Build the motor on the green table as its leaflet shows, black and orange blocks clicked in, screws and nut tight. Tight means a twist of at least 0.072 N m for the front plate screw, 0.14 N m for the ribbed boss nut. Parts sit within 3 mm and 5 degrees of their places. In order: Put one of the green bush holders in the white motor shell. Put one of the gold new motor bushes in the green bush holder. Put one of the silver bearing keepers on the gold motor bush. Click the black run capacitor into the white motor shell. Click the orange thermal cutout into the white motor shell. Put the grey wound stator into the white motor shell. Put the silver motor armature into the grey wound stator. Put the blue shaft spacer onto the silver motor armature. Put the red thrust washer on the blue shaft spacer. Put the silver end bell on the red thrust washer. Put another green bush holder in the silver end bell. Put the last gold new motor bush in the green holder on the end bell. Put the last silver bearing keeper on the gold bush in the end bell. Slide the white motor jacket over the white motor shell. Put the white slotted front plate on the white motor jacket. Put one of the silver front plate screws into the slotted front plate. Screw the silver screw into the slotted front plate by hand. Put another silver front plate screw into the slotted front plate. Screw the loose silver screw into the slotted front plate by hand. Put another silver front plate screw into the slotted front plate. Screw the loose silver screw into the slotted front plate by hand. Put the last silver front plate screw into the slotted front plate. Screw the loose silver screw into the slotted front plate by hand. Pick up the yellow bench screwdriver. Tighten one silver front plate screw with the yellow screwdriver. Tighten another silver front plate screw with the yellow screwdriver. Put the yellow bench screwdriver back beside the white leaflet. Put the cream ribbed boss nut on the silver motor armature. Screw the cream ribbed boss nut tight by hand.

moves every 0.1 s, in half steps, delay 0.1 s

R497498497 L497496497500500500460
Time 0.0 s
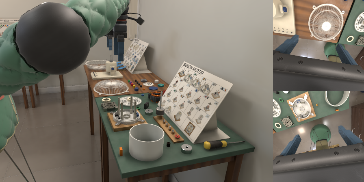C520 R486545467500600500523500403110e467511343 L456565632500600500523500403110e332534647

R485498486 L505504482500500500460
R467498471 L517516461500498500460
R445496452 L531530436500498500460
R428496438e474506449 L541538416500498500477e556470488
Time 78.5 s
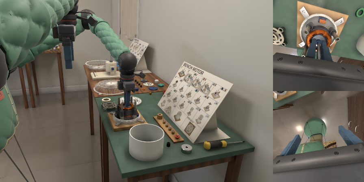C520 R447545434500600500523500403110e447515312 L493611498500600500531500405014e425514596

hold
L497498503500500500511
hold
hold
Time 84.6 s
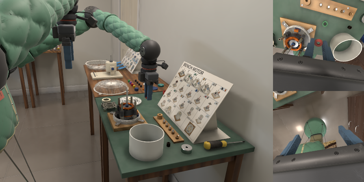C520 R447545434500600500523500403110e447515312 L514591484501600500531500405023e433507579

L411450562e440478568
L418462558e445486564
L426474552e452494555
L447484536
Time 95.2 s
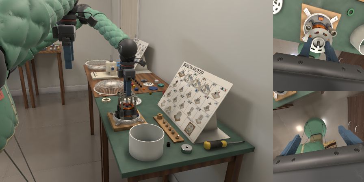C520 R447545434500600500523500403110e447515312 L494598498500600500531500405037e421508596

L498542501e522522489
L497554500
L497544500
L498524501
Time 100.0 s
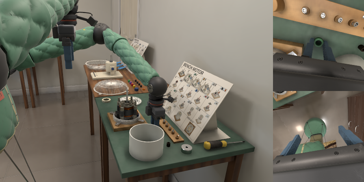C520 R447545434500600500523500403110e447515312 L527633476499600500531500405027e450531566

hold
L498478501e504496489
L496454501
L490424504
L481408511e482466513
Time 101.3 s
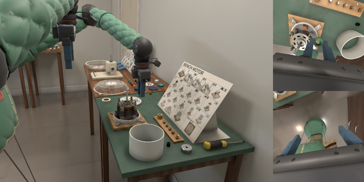C520 R447545434500600500523500403110e447515312 L507589489500600500530500405027e428505585

L430452545e451482548
L435472544e457492545
L451488532
L472494519
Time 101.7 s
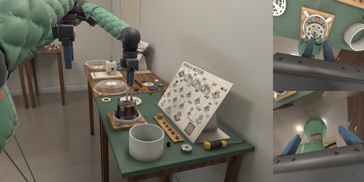C520 R447545434500600500523500403110e447515312 L495583497500600500530500405027e418501595

L488500508
L495498504
hold
hold
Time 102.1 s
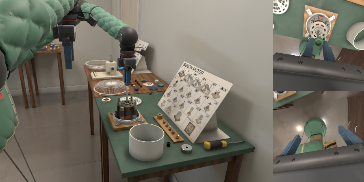C520 R447545434500600500523500403110e447515312 L494583498500600500530500405027e417501596

hold
hold
L497528500
L497558500
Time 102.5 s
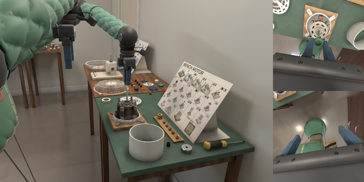C520 R447545434500600500523500403110e447515312 L493584498500600500531500405027e417502596

L497578503e527536498
L497572503e526532496
L496566501e526532496
L496558501e524534497
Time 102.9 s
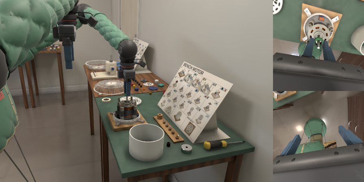C520 R447545434500600500523500403110e447515312 L493600498500600500531500405027e421508596

L498542501
L498522501
L498508501
hold
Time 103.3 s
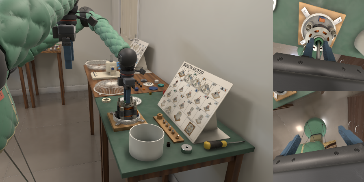C520 R447545434500600500523500403110e447515312 L493606498500600500530500405027e423511596

hold
hold
L497500503500500500510
L497500503500498500508
hold
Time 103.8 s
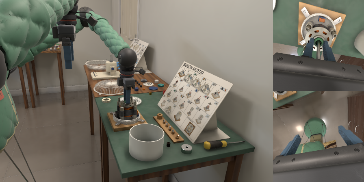C520 R447545434500600500523500403110e447515312 L493606498500600500531500405035e423511596

L497500500500500500500
hold
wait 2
L497468503
L497434503e490480498
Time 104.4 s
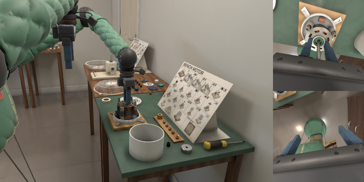C520 R447545434500600500523500403110e447515312 L493606498500600500531500405035e423510596

L497414503e483468496
L498416504
L508424527
L519438558500500500497
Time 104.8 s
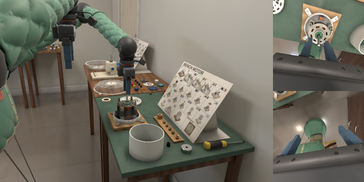C520 R447545434500600500523500403110e447515312 L493590499500600500531500405035e417504597

L528474584e478516535
L534506600e483528539
L537528603e488538537
L534536600e492542533
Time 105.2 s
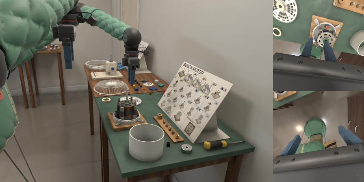C520 R447545434500600500523500403110e447515312 L500587517500600500531500405032e412508606

L534540597e494544532
L534538597e495542531
L534540600e497546530
L534540600e498544525
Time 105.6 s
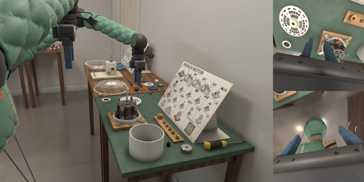C520 R447545434500600500523500403110e447515312 L508595537500600500531500405032e408516613

L534540600e500542521
L536538602e502540517
L534538600e505542514
L534538597e509542511
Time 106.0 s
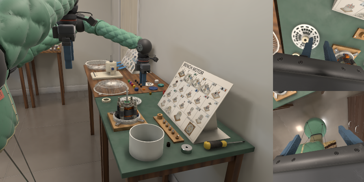C520 R447545434500600500523500403110e447515312 L515604557500600500531500405032e406523618

L536540602e511542509
L536538602e515542505
L534540600e515540502
L535538595e520540499
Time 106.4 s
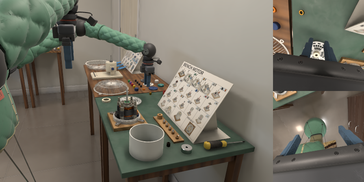C520 R447545435500600500523500403110e447515312 L523612578500600500531500405032e406530621

L528542581e523540496
L523542563
L512536535
L503524513
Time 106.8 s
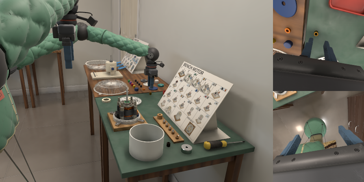C520 R447545435500600500523500403110e447515312 L529622594500600500531500405032e408536622

L498510501
hold
hold
hold
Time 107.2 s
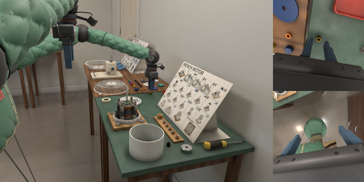C520 R447545435500600500523500403110e447515312 L529624595500600500531500405032e408537622

hold
hold
L499496498
L499496496
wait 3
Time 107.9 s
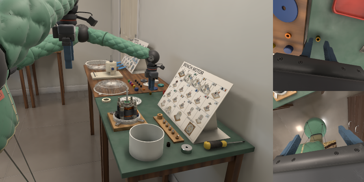C520 R447545435500600500523500403110e447515312 L529624594500600500531500405032e409537622

L494520500
L494540500
L494540500
L497516500
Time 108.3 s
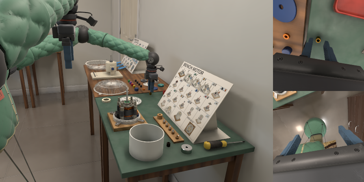C520 R447545434500600500523500403110e447515312 L529630594500600500531500405032e409541622

L497500500
hold
L497496497500500500469
Le516504488
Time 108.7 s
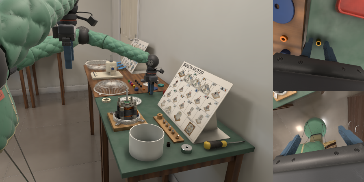C520 R447545435500600500523500403110e447515312 L529631594500600500531500405032e409541622

hold
hold
hold
hold
L497478500
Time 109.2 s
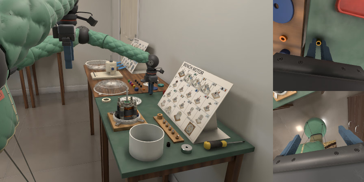C520 R447545435500600500523500403110e447515312 L529631594500600500531500405015e409540622

L497454497
L491424484e503476492
L485412465e501464489
L475418437e502462487
